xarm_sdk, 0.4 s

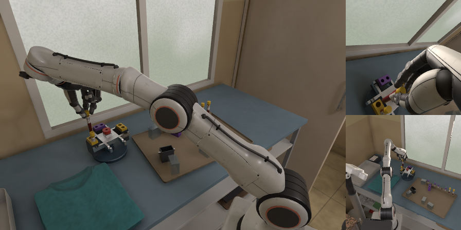R 810 -34 248, 0 -7 -100, 23 -97 7, 9, tips 22 51 177, 34 81 178, 9 82 178, -15 61 80, -31 60 72. Base. Camera 121 467 709, 42 -74 -52, -87 -50 1
arm.set_servo_cartesian([809.7, -34.0, 248.3, 176.3, 0.8, 13.3])
arm.set_gripper_position(55)
arm.move_thumb(21.6, 51.1, 176.6)
arm.move_index(33.9, 80.6, 178.1)
arm.move_middle(8.7, 81.9, 178.2)
arm.move_ring(-14.6, 61.1, 79.6)
arm.move_little(-31.5, 59.8, 72.2)
base.move(0.0, 0.0, 0.0)

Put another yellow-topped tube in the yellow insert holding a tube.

arm.set_servo_cartesian([813.0, -27.1, 234.3, 176.6, 0.6, 13.5])
arm.set_gripper_position(0)
arm.move_thumb(22.4, 62.8, 173.4)
arm.move_index(32.6, 75.3, 176.3)
arm.move_middle(8.4, 76.3, 175.8)
arm.move_ring(-15.0, 61.5, 79.4)
arm.move_little(-30.7, 59.5, 72.4)
base.move(0.1, 0.0, 0.0)
